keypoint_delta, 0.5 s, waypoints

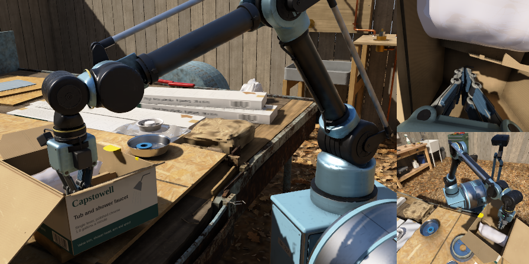R -263 441 781, 0 100 0, 71 0 71, 3. Camera 594, -1 33 94, 100 2 0

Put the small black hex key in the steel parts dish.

R511386517504500502497500496
